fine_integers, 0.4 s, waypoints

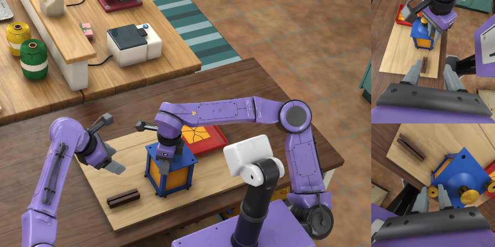R 430 18 157, 0 0 -100, 77 -63 0, 26. L 428 185 261, -2 -63 -77, -100 3 0, 56. Camera -581 657 1566, 58 -39 -71, -47 -88 10
43035,1834,15695,28379,13409,-23,2585,42785,18486,26076,17947,-18465,6409,5608

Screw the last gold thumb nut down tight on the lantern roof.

43272,1927,15752,31311,-2349,-20,1228,42821,18463,26042,17796,-18434,6491,5608
